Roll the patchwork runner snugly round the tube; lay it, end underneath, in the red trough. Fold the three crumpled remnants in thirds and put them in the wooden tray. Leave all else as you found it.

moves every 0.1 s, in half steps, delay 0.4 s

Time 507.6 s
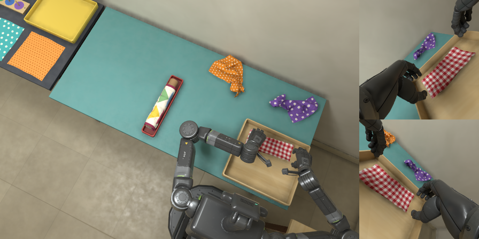C573 R647871311503599513525486596044t515517624i521576625m504576625r487577622l472578609e683845217 L600871333508599510440513421043t515483624i521424625m504424625r487423622l472422610e512850340

B509500500
B523500500
B535500500
B539501500
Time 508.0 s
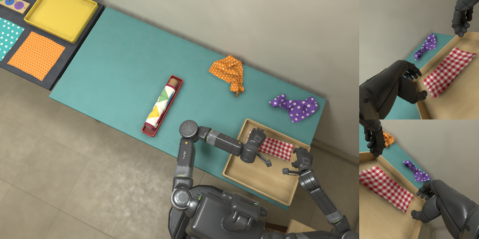C573 R647870311503599514526486596044t515517624i521576625m504576625r487577622l472578609e683845217 L600870333508599511440513421043t515483624i521424625m504424625r487423622l472422610e512849340

B534501500
B520500500
hold
hold
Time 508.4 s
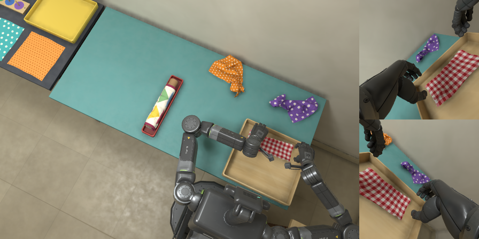C573 R651870320503599514526486596044t515517624i521576625m504576625r487577622l472578609e686845225 L604870342508599511440514421043t515483624i521424625m504424625r487423622l472422610e516849348

hold
hold
hold
hold
